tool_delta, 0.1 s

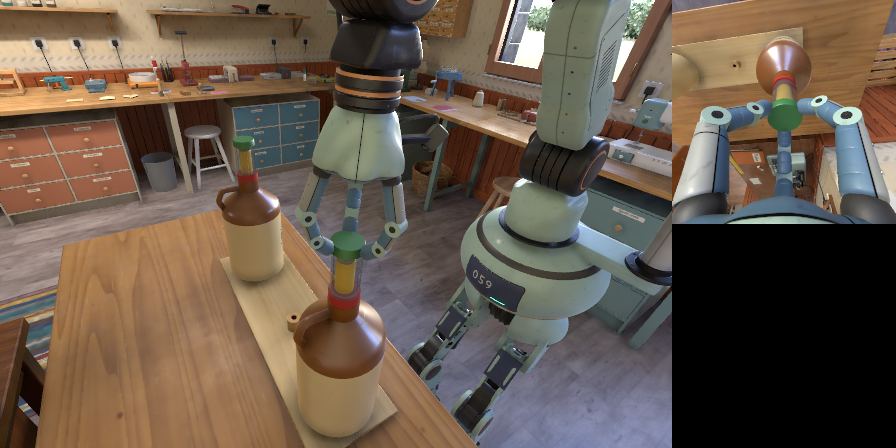R 24 223 304, -4 100 -3, -11 -3 -99, 34, tips 0 -23 144, 22 12 145, -22 13 145. Base. Camera 569, 2 55 83, 100 -4 0

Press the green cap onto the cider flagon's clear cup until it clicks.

R500500508500500500485t500536476i455474458m546475456 B500500500
